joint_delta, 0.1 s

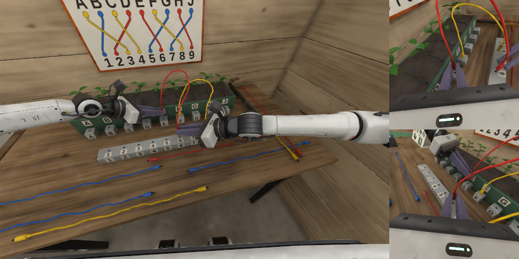R joints 82 43 -101 116 -136 21 37, 487 36 82, 41 76 -50, 88 -47 0, 11. L joints 92 54 -109 100 -86 18 -7, 602 131 82, 54 -61 -58, -75 -67 0, 11. Torso joints 316. Base. Camera 148 -4 463, 67 -3 -74, -5 -100 0

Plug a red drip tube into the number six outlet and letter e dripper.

R477499504490484492496489 L482497498493497486491489 B500500500
